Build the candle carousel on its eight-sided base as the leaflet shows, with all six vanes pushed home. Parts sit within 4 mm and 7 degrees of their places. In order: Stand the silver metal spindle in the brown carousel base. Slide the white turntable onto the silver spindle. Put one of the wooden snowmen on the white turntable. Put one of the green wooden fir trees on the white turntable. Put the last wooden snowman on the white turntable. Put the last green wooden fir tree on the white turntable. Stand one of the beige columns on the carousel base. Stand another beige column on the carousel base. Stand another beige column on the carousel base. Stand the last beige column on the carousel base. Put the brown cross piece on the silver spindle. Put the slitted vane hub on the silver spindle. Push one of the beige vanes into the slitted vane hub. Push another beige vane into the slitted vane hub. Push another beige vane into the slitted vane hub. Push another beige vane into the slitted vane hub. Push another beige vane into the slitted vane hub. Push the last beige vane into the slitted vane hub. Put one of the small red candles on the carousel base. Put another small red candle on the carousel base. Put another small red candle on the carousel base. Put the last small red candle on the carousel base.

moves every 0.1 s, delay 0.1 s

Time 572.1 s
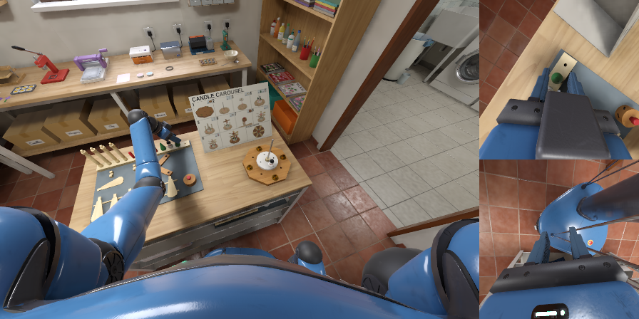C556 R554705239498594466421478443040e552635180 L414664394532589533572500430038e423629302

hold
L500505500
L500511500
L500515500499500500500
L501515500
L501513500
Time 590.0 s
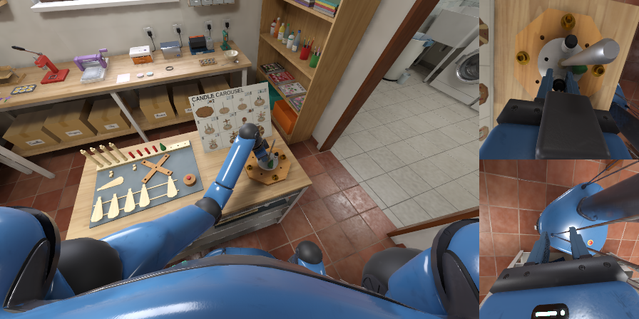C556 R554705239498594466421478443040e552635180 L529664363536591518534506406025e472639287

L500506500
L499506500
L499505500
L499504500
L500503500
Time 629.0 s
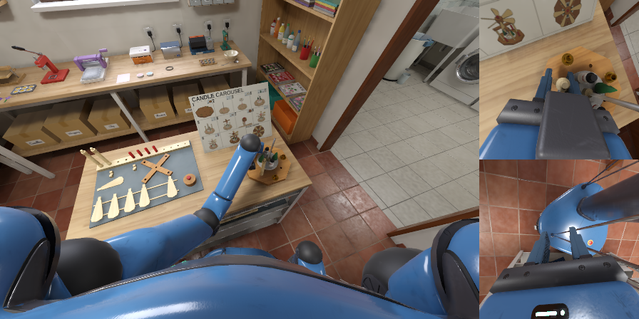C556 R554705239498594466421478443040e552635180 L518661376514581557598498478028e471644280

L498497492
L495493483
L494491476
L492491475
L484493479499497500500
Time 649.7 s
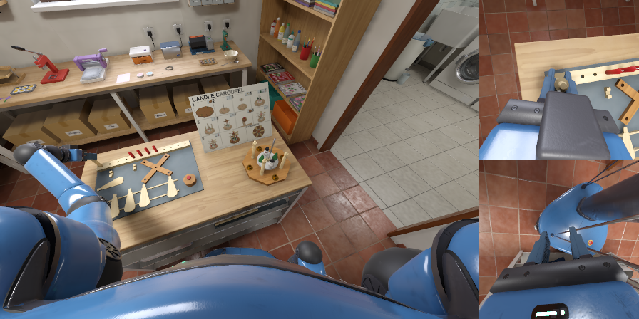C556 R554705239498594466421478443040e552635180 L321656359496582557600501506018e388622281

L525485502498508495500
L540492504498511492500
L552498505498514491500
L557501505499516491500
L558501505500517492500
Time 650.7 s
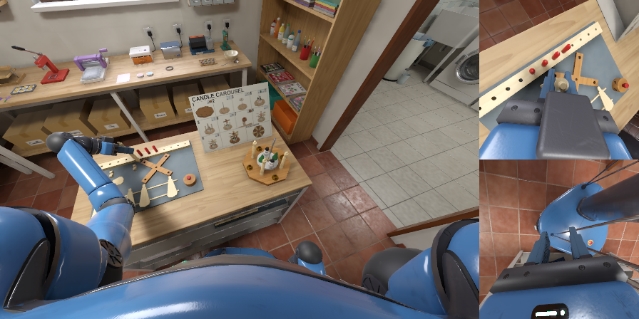C556 R554705239498594466421478443040e552635180 L375653365542577548587480455018e404633284

L557500508506516497500
L556499508507516498500
L556499508507515498500
L556498509507514499500
L555497510508514500500
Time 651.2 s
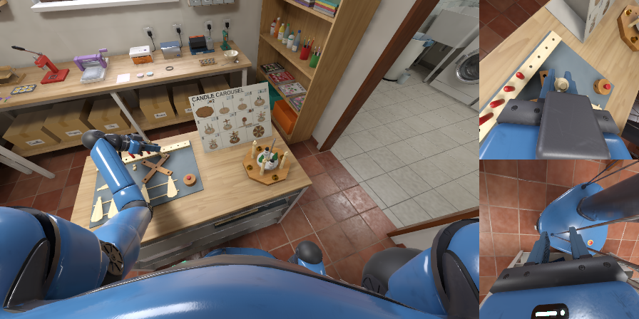C556 R554705239498594466421478443040e552635180 L407652370558570542570485430018e416639284

L554495510508514501500
L554495510507514501500
L554494510507513502500
L553492511507512502500
L553491511507512503500
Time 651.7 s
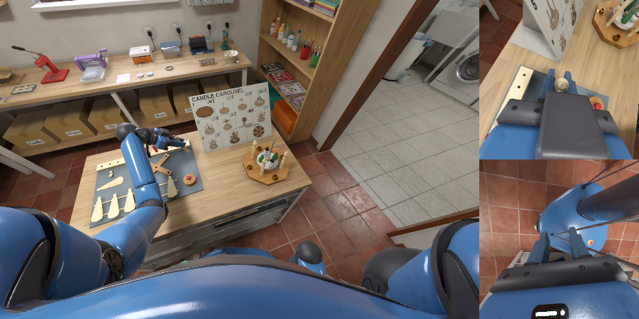C556 R554705239498594466421478443040e552635180 L436649376565567536550498413018e427641287

L553492511507512503500
L553492511506511504500
L552492510505511504500
L552493509505510504500
L552494509504509504500
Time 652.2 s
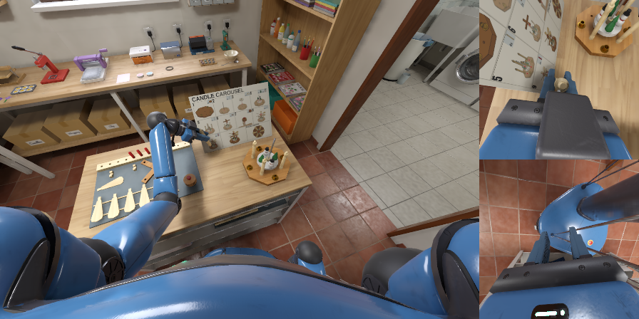C556 R554705239498594466421478443040e552635180 L469645383567569528528512405018e438639294

L553495508503509505500
L553496507502508505500
L553497506502507505500
L553499505501507505500
L553502503500507505500
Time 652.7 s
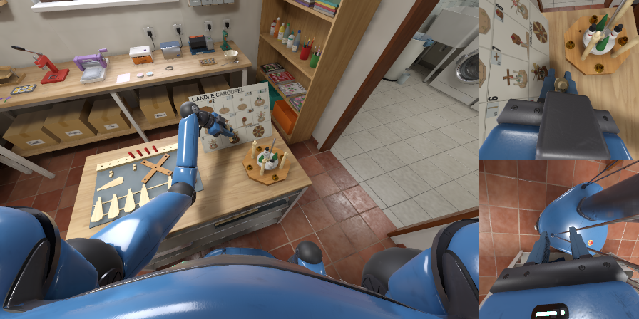C556 R554705239498594466421478443040e552635180 L495644386564574521513516402018e452633301

L553504502499506504500
L553506500497505504500
L553508498496504504500
L552511495496504504500
L551514494495503504500
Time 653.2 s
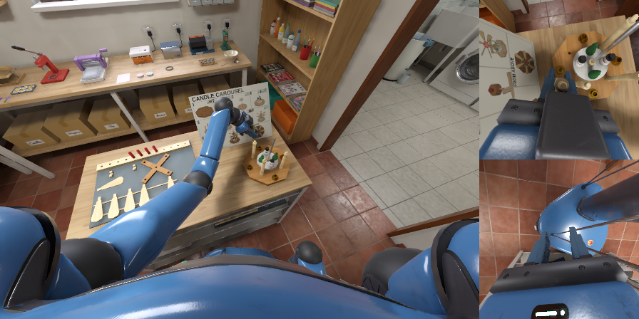C556 R554705239498594466421478443040e552635180 L525648386560580510502511401018e467624307

L548515493494502503500
L543515492493501502500
L531512494495501501500
L519507496497500501500
L509503498498500500500
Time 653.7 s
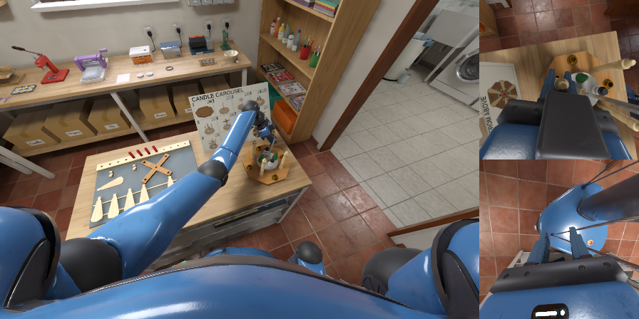C556 R554705239498594466421478443040e551635180 L545656383556583500499501400018e478614310

L503501499
hold
hold
L500500500
hold
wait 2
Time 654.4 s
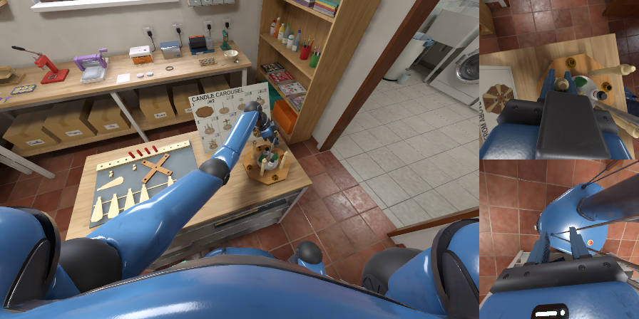C556 R554705239498594466421478443040e552635180 L546656382557582499499500400018e479614311

L500501499
L500503499
L500504499
L500505500
L500506500
L500506500
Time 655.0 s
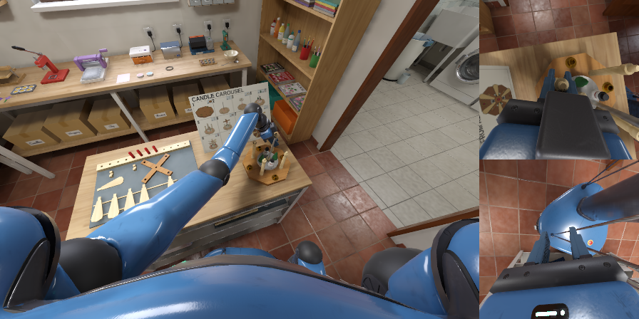C556 R554705239498594466421478443040e552635180 L546659382557582499499500400018e479614310

L499507500
L499507500
L500505500
L500503500
hold
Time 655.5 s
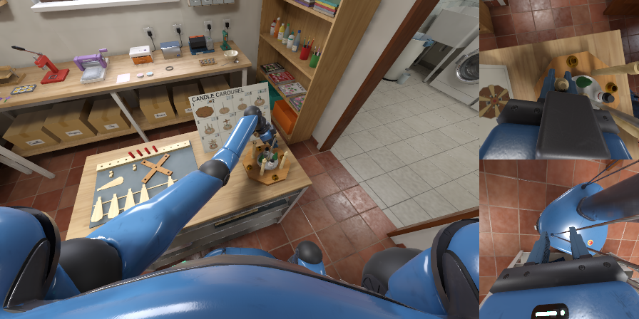C556 R554705239498594466421478443040e552635180 L546661382557582499499500400018e479614310

hold
L500501500500500500510
hold
hold
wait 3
L492489500
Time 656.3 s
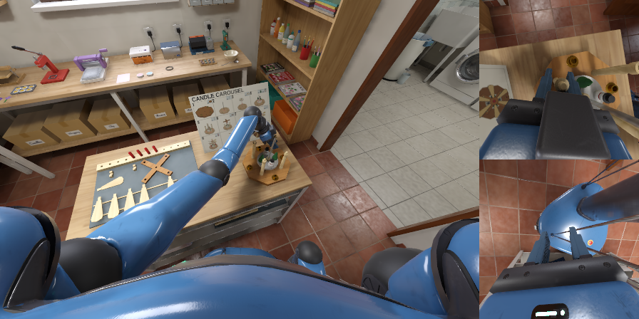C556 R554705239498594466421478443040e552635180 L546662382557582499499500400028e479615310

L484477500
L479470500
L477467500499499500513
L471468504499494499500
L466473507499488498500
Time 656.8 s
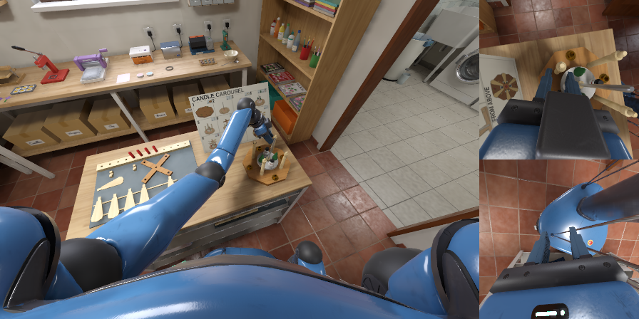C556 R554705239498594466421478443040e552635180 L536648383557582501501500400028e473618310

L457480509498485499500
L450486509498485500500
L447494506498485500500
L446502502498485501500
L446508497499485502500
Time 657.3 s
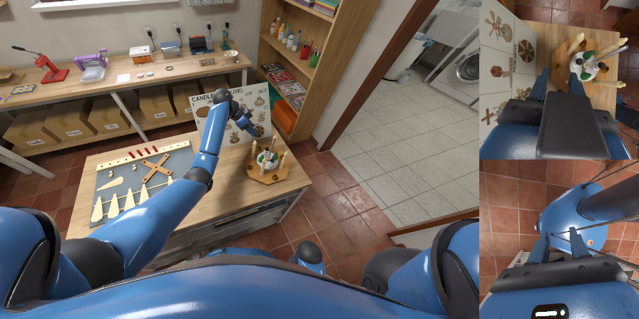C556 R554705239498594466421478443040e552635180 L510640386556582515529497404041e460627306

L448513493499485502500
L448517491499485502500
L448518490499485502500
L448517490499486502500
L448516490498486503500
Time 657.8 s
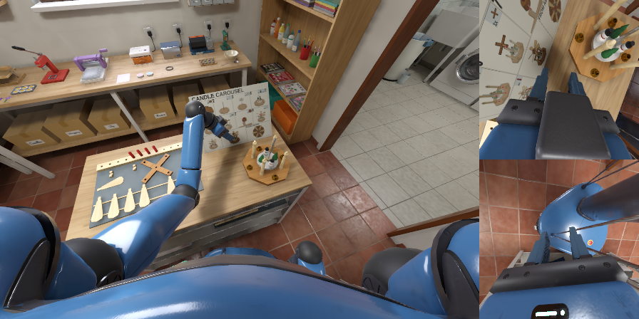C556 R554705239498594466421478443040e552635180 L481648382547584528555497417041e449639295

L448516490498486503500
L448516491499486502500
L447515492499487502500
L446514492499488502500
L446513492499488502500
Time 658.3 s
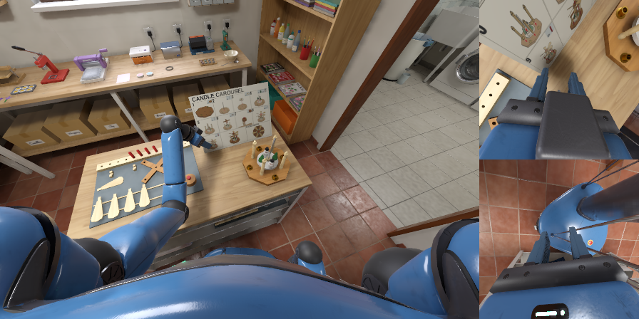C556 R554705239498594466421478443040e552635180 L452656377535586537575498434041e440645285

L447513491499488502500
L447512492499489502500
L446512492499490502500
L446512493499491502500
L447511493499492501500
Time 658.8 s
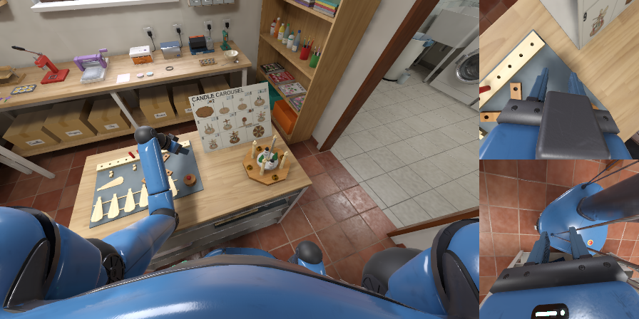C556 R554705239498594466421478443040e552635180 L422663372524588541587499451041e431646280

L449510493499493501500
L453509494499494501500
L466507496500496501500
L479504497500498501500
L489502498
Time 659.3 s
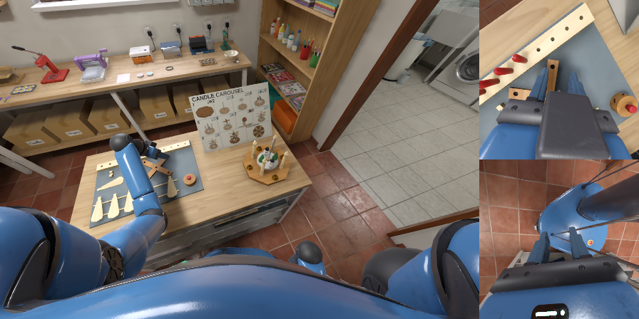C556 R554705239498594466421478443040e552635180 L398668369519588543592499460041e424645279

L496500500
L499500500
hold
hold
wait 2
L500504500
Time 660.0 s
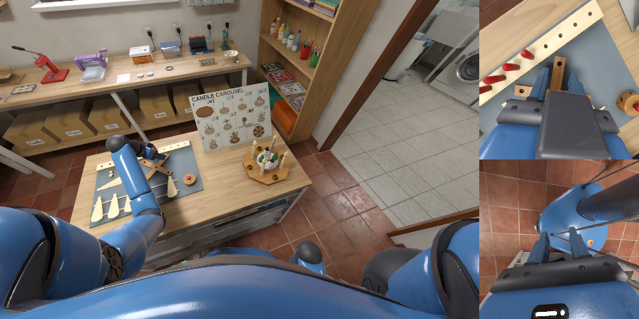C556 R554705239498594466421478443040e552635180 L396669368519589543592500460041e424645279

L500510500500499500500
L500514500
L500516500
L500514500
L500511499
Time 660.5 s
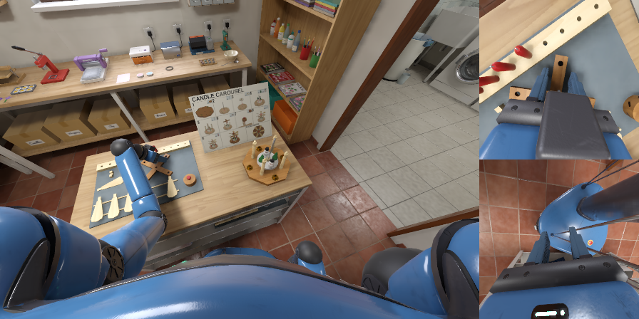C556 R554705239498594466421478443040e552635180 L396676368518589543592500461041e425646277

L500506500
hold
L500499500
L500499500500500500460
L500500500500500500460
L500500500500500500460
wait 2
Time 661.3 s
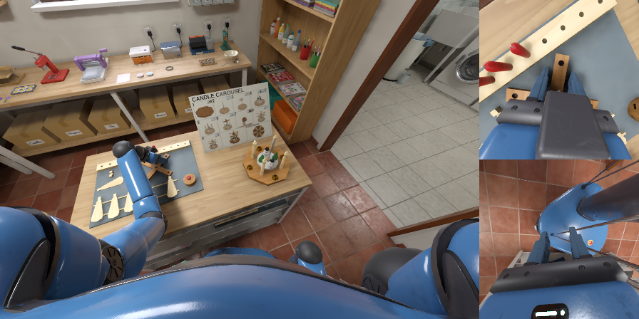C556 R554705239498594466421478443040e552635180 L396678368518589543592500461038e425646277

L500500499500500500470
hold
hold
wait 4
L502492501
L507484501501500500500
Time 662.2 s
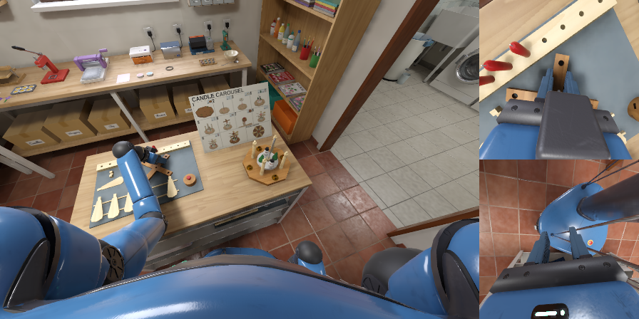C556 R554705239498594466421478443040e552635180 L396677368518589543592500461025e425646277

L519478501
L532476500501501499500
L542477501502501498500
L547479502
L549481503501500499500
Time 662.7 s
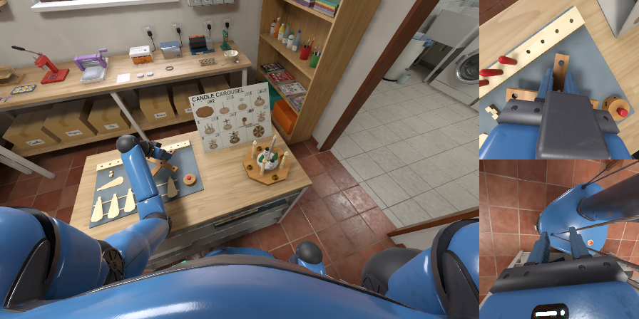C556 R554705239498594466421478443040e552635180 L412666369520587545592500461025e431648276

L548481503
L548482503500500498500
L549482503
L549481504
L548481505
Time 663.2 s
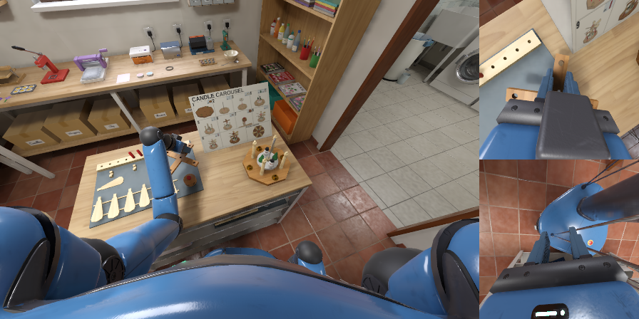C556 R554705239498594466421478443040e552635180 L439655371521587546592498461025e440648279

L547481506
L547480506
L547479506
L547478507
L546478508
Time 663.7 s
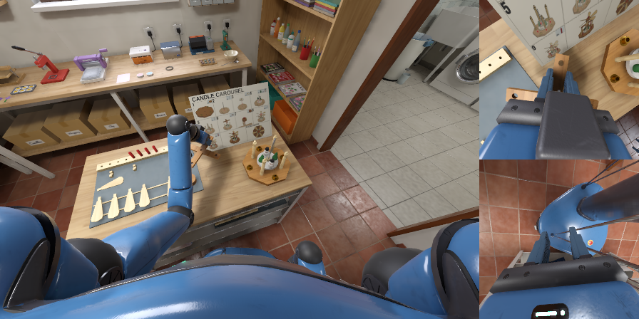C556 R554705239498594466421478443040e552635180 L465645374521587546592498461025e450644287

L546478508
L546478508499500500500
L546479508
L547480508499501500500
L548481507
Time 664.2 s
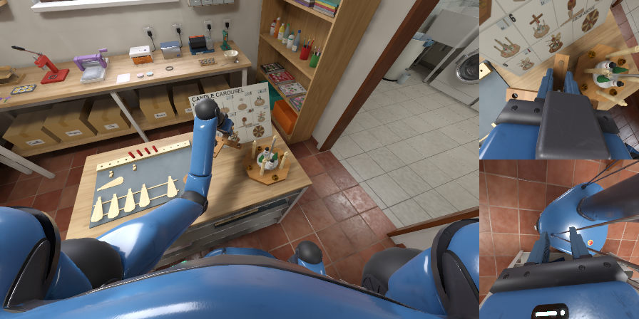C556 R554705239498594466421478443040e552635180 L491633379521587544592498461025e464635297

L548482506500500501500
L548485506500500501500
L550488504499501501500
L550491503
L547495501
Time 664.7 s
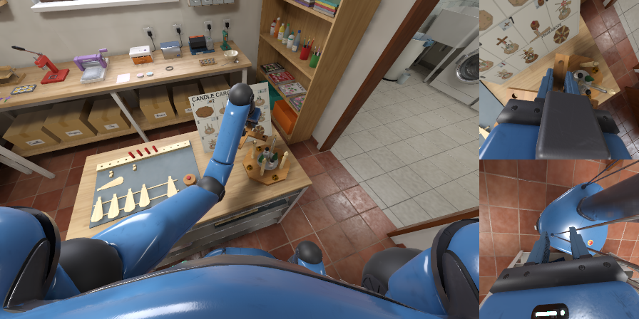C556 R554705239498594466421478443040e552635180 L518625382519588543592499460025e480623303

L543498499500501500500
L532500498
L520501499
L509500500500500500500
L503500499
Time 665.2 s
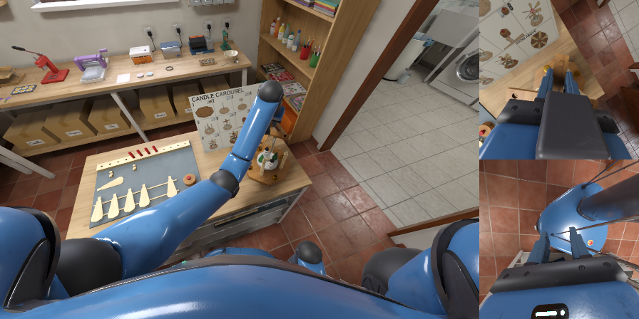C556 R554705239498594466421478443040e552635180 L536625383519588543591500459025e488618303

hold
L500500500
hold
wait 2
L505499496
L510499492
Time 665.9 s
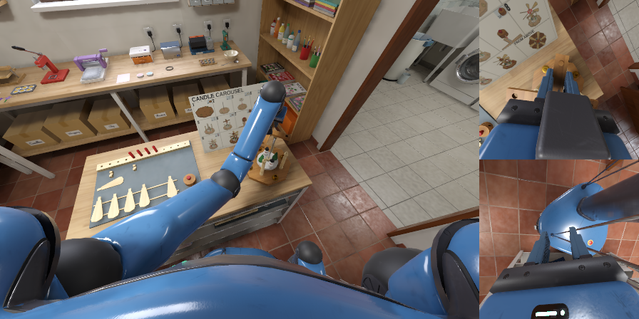C556 R554705239498594466421478443040e552635180 L537625382519589542591500459025e489618302

L515499489
L516501488
L511504492500501500500
L506507496
L502507499
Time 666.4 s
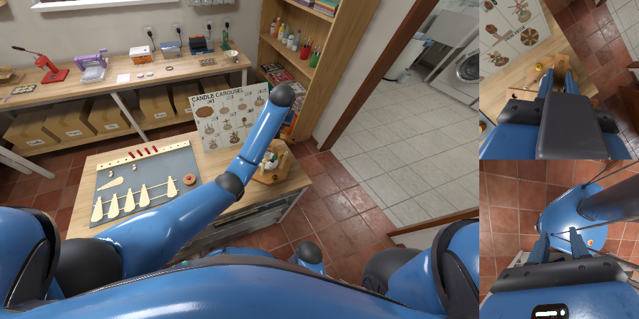C556 R554705239498594466421478443040e551635180 L543626378519588542591500459025e491618300

L500507500
L499507500
L499506500
L500504500
hold
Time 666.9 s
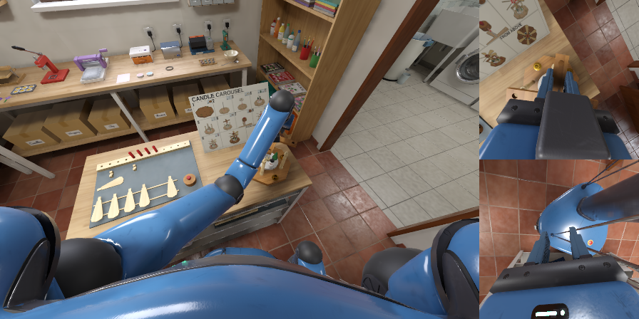C556 R554705239498594466421478443040e552635180 L543630377520588542591500459025e491620299

hold
hold
L498505499
L497510499
L495513499
